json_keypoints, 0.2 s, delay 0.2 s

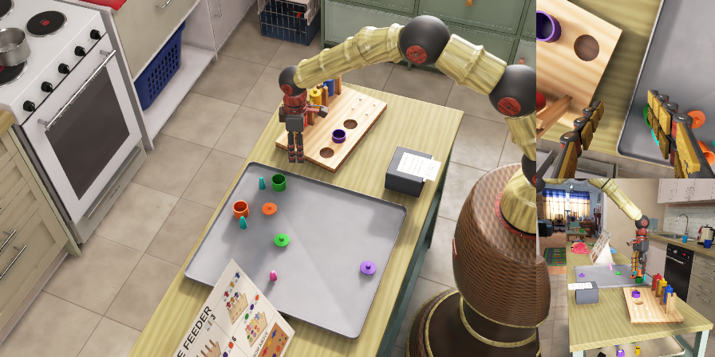R 650 -284 118, 0 0 -100, 5 100 0, 63. Base. Camera 557 1012 1580, 9 -63 -77, -100 -6 -7
{"arm": {"points": [650.0, -283.7, 238.4, 648.3, -325.6, 118.5, 652.5, -242.4, 118.3]}, "base": [0.0, 0.0, 0.000]}

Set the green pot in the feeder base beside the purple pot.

{"arm": {"points": [706.3, -230.0, 219.5, 713.9, -271.5, 99.7, 699.6, -189.4, 99.4]}, "base": [-0.1, -0.1, 0.000]}
